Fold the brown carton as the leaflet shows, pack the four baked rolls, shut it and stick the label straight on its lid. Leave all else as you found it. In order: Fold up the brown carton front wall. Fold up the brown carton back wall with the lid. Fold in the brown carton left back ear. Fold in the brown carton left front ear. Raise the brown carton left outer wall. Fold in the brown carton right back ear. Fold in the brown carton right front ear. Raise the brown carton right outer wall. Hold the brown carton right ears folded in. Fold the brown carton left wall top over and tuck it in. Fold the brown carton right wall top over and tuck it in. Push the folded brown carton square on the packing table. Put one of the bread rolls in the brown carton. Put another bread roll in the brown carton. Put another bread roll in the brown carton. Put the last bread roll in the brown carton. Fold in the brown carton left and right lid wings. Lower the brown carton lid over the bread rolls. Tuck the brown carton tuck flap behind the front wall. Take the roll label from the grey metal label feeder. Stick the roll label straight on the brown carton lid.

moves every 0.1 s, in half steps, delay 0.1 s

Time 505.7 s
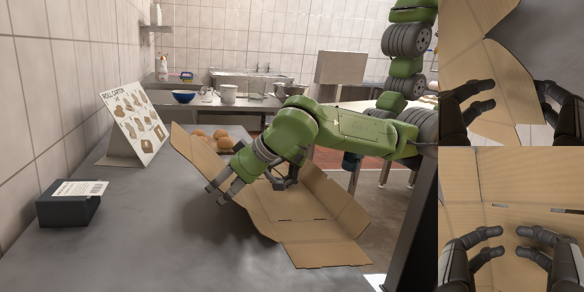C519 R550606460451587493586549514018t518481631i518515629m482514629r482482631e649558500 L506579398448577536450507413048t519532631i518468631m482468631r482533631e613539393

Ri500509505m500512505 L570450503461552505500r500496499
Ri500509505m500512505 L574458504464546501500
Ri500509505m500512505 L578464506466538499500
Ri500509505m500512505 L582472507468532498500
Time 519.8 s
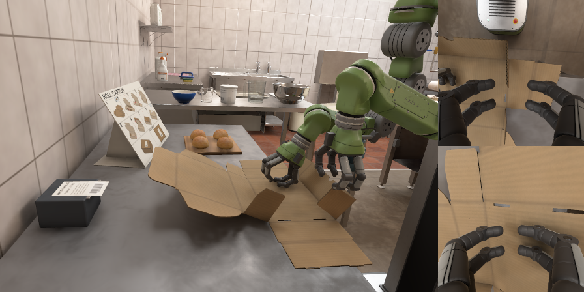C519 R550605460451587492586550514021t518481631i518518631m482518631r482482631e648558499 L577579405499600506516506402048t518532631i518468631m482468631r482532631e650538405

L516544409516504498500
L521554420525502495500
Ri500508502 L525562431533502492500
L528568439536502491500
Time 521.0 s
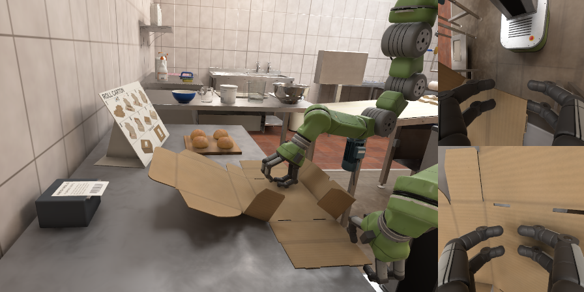C519 R550605460451587492586550514020t518481631i518518630m482518631r482482631e649558499 L590608379511584553516551415048t518532631i518468631m482468631r482532631e646545389

L495440522468502496500
L497428522458502500500
L496428530453504506500
L495432540458502513500
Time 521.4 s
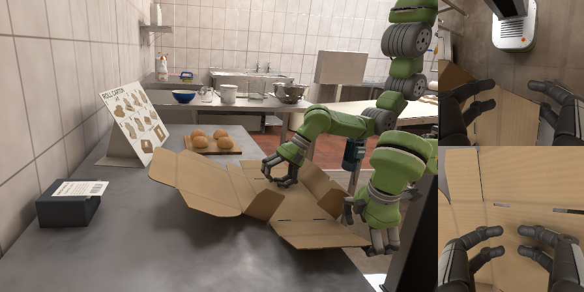C519 R550605460451587492586550514021t518481631i518518631m482518631r482482631e648558499 L589598386514593533516531406048t518532631i518468631m482468631r482532631e650541397

L494436546465500518500
L491444551475500519500r500499499
L490450557485500518500
L490458561492500513500
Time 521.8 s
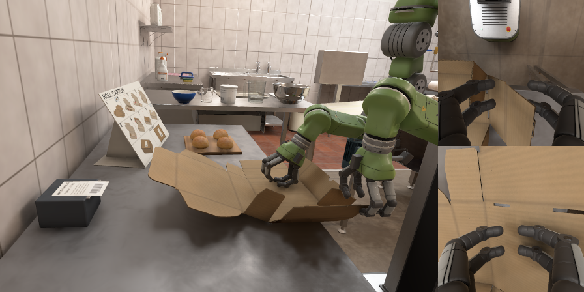C519 R550605460451587492586550514021t518481631i518518631m482518631r482482631e648558499 L588586393503600508513508401048t518532631i518468631m482468631r482533631e660539405

L489464565497500510500r500499499
L487470569499500506500
L489478571501500504500r500498499
L488486573501500504500
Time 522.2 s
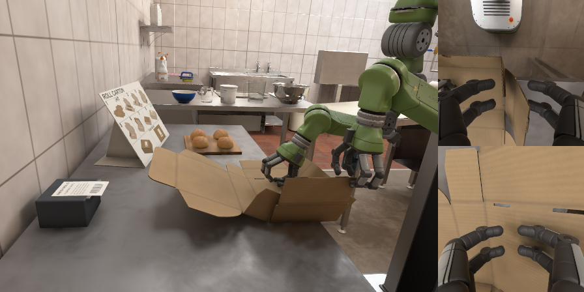C519 R550605460451587492586550514021t518481631i518518631m482518631r482482631e648558499 L586576409493600502513503401048t518532631i518468631m482468631r482533631e663537407

Ri500509504 L488492575
Rm500510504 L488500575501500504500
L488506573501500504500r500497499
L492490547501500508500
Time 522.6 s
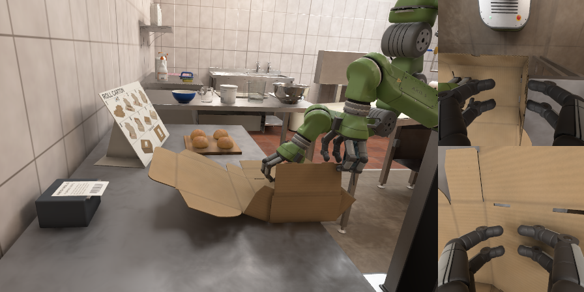C519 R550605460451587492586550514021t518481631i518518631m482518631r482482631e648558499 L584574423491600502513503401048t518532631i518468631m482468631r482533631e661535409

L496466518502500514500
L498452502504502519500
L499452496502500518500r500499500
L499466496502500512500r500501501
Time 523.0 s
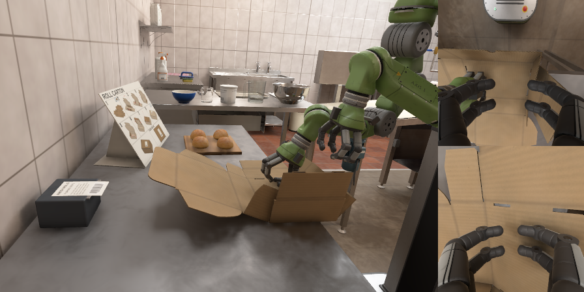C519 R550605460451587492586550514021t518481631i518518631m482518631r482482631e648558499 L583569431482598503513505401048t518532631i518468631m482468631r482531630e663536409

hold
L496500499500500500500
Lr500501500
hold
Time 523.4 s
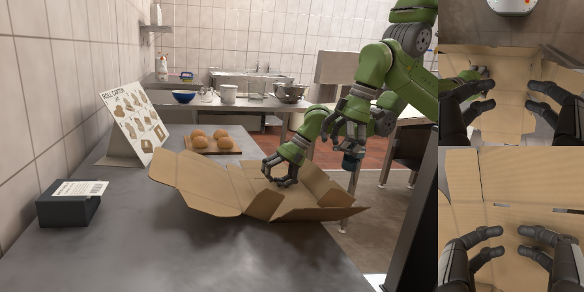C519 R550605460451587492586550514021t518481631i518518631m482518631r482482631e648558499 L583563431475597504512507401048t518532631i518468631m482468631r482531631e665536409

Rt500499500i500510504m500512504r500498500 L496502499t500501501i500498502m500498502r500502502
R511516506500502500500t500493500i500517503m500519503r500493500 L473508494499500492500t500504507i500492510m500493510r500508510e462504509
R515492510501504494500t500487501i500525502m500526502r500487500 L443516486498500484500t500509512i500493511m500493511r500507511e419504516
R512466516501504492500t500488501i500526500m500527500e506496503 L425520484497500477500t500507510i500494509m500494509r500506509e401492517
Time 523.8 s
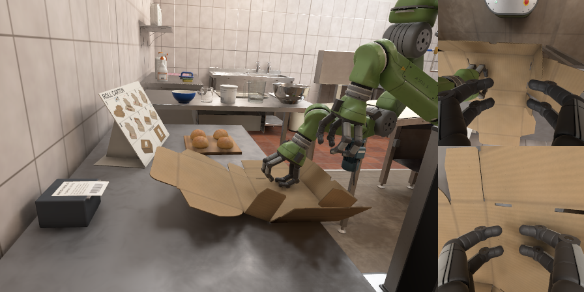C519 R550605460452587492586549514025t518479631i518520632m482520632r482480631e648558499 L581564430477597503512506401053t518534633i518465634m482465634r482535634e662536410

R507446521501502492500i500514498m500516498 L425520484497500477500t500505506
R498438534499500490500i500497498m500497498 L429518485497500479500t500503502i500499501r500501501
R485438549496500485500i500490499m500489499 L436518483496500481500t500501500
R474442561496500483500t500501499i500490499m500488499r500499500e452464500 L449542489498500488500t500499499
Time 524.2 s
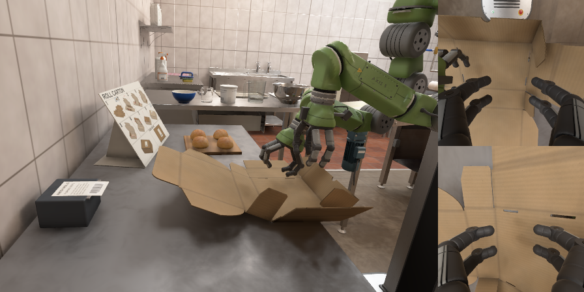C519 R551594467460591493590541512057t518467632i518540631m482542631r482469631e647555499 L563569426496600501513502401067t518542644i518459643m482459643r482541643e640532413

R469446565496498483500t500500499e447460503 L462574495
R465448566496498483500 L474592499
R465454566496500483500t500500501 L482592500
R459470563496502481500t500501500 L490582501
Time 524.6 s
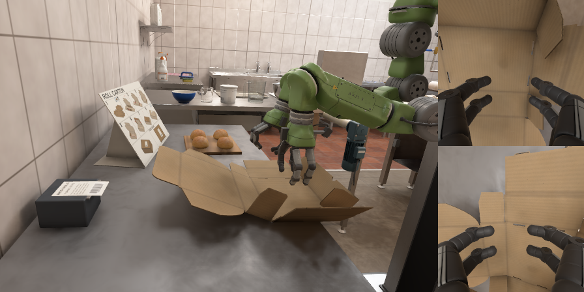C519 R544583481472595489595529512049t518468631i518533631m482532631r482468631e636547500 L555584425501600500513500401066t518541643i518459643m482459643r482541642e630535413

R452494560499504480500t500500499 L496572499
R447516553501508480500t500500499 L500562500
R446536543504510482500 L502556500
R447546537504510484500 L504546501
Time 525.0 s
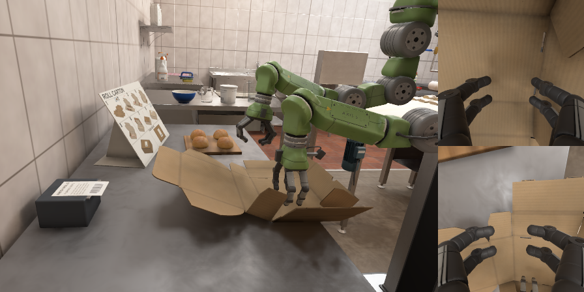C519 R533583493486598489599515508049t518468631i518532631m482532631r482468631e620539503 L553599425500600500513500401066t518541643i518459643m482459643r482541642e629542413

R447550535504510484500 L504534499
R447550535506510485500 L504528499
R449548534506508485500 L502528498
R465532522503506490500 L502520498
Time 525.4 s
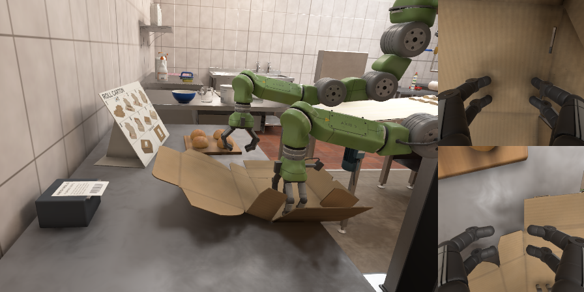C519 R522594501499600493600501501049t518468631i518532631m482532631r482468631e602533505 L553606425499600500513500401066t518541643i518459642m482459643r482541642e630545413

hold
R498506498
hold
Lr500500501
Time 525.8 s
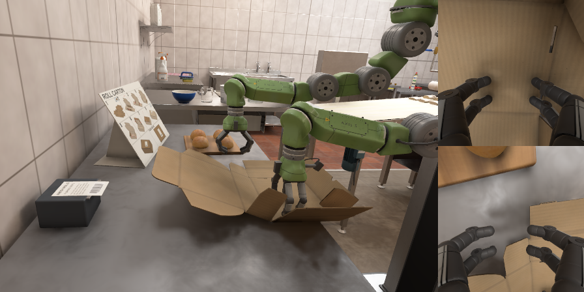C519 R519597503502600493600498499048t518468631i518532631m482532631r482468631e595529506 L553606425499600500513500401066t518541642i518459642m482459642r482541642e630545413

Li500500501
R498500498 Lr500500501
R497500496
hold
R498500498
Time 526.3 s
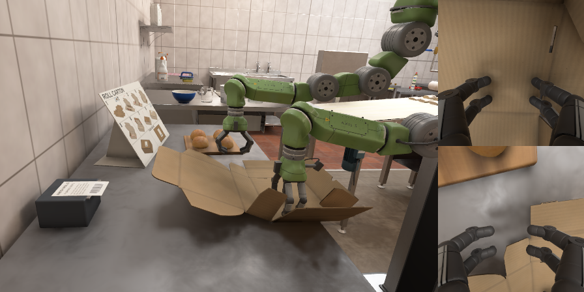C519 R519597503501600493600499499048t518468631i518532631m482532631r482468631e595530506 L553606425499600500513500401066t518541642i518459642m482459642r482541642e630545413

Lt500500501i500499502
hold
R503510496
R507542493500502500500
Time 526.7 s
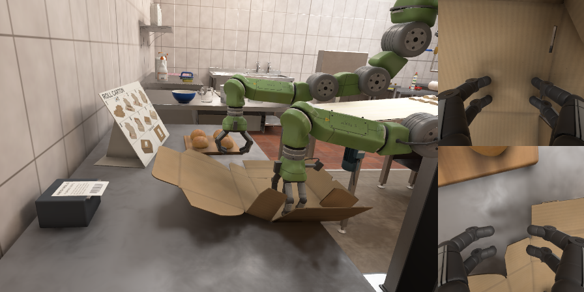C519 R518597503501600493600499499048t518468631i518532631m482532631r482468631e594529506 L553606425499600500513500401066t518541643i518459642m482459643r482541642e630545413

R512564483500504500500
R510554467 Lr500500501
R508532455
R507514448
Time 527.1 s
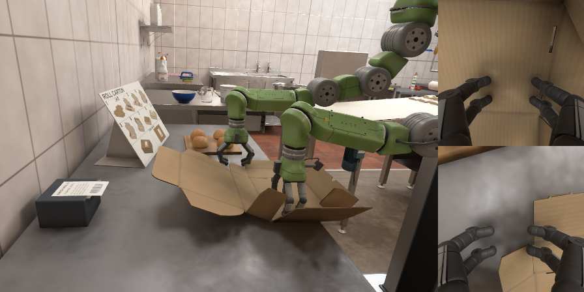C519 R520608498502600493600498498048t518468631i518532631m482532631r482468631e596534504 L553606425499600500513500401066t518541643i518459643m482459643r482541643e630545413

R509498451500508500500
R517478460500534498500
R527462467501558496500
R531456466501572494500
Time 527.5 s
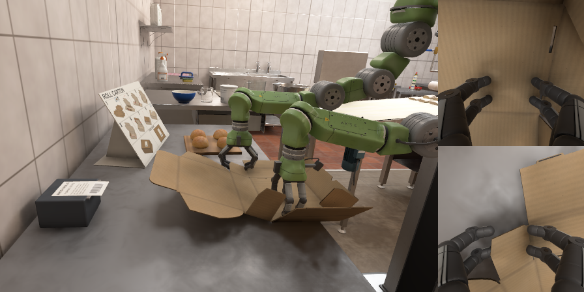C519 R523607490501600493599498487048t518468631i518532631m482532630r482468631e598536500 L553606425499600500513500401066t518541643i518459643m482459643r482541643e630545413

R528458459501574494500 Lt501501500
R524464455501576494500
R521468448501578494500
R514474443499578494500 Lt500501500m500499500
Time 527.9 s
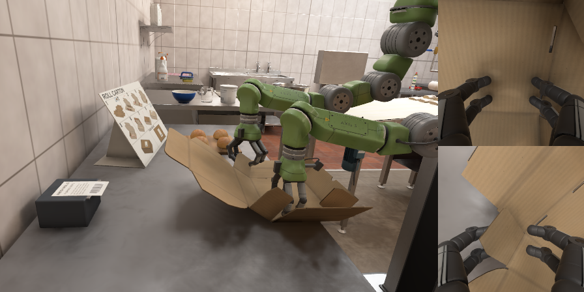C519 R529597480501600493573495432049t518467631i518532631m482532631r482467631e604539497 L553606425499600500513501401066t519541643i518459643m482459643r482541643e630545413

R510482441499576492500 Li500498501
R504488438499574492500r500502499
R500496436495564493500
R500500436485542494500
